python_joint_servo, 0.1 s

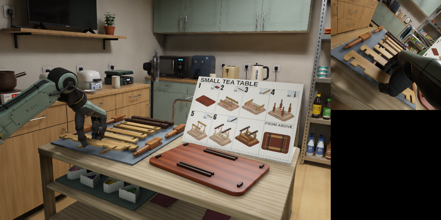R joints 23 -5 125 10 -84 -15, 497 -122 51, 0 -1 -100, 99 -11 0, 37, tips 19 28 148, 31 84 150, 8 85 150, -13 49 72. Torso joints 655. Base. Camera -270 -729 381, 90 37 -22, 38 -92 2
arm.servo_j([0.409, -0.081, 2.181, 0.178, -1.474, -0.264])
arm.gripper.move(0.037)
arm.move_thumb(0.019, 0.028, 0.148)
arm.move_index(0.031, 0.084, 0.150)
arm.move_middle(0.008, 0.085, 0.150)
arm.move_ring(-0.013, 0.049, 0.072)
torso.move(0.655)
base.move(0.000, 0.000, 0.000)

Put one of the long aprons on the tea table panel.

arm.servo_j([0.409, -0.072, 2.195, 0.177, -1.498, -0.259])
arm.gripper.move(0.022)
arm.move_thumb(0.020, 0.042, 0.145)
arm.move_index(0.030, 0.077, 0.149)
arm.move_middle(0.007, 0.078, 0.148)
arm.move_ring(-0.013, 0.050, 0.069)
